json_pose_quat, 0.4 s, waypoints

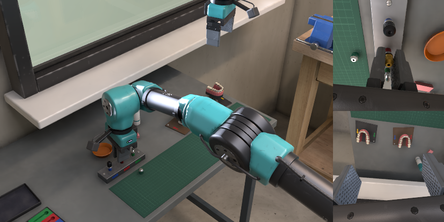R 677 -306 334, 0 0 -100, 0 100 0, 94. L 839 21 51, 5 2 -100, 89 -45 3, 13. Camera 280 785 905, 38 -71 -60, -89 -46 -1
{"right": {"position": [0.677, -0.306, 0.334], "rotation": [0.000, 0.000, -1.000, 0.000], "gripper": 0.094}, "left": {"position": [0.839, 0.021, 0.051], "rotation": [0.004, 0.850, 0.525, 0.025], "gripper": 0.013}}

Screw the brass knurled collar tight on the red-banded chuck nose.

{"right": {"position": [0.678, -0.306, 0.334]}, "left": {"position": [0.839, 0.022, 0.051], "rotation": [-0.005, 0.992, 0.124, 0.026], "gripper": 0.008}}
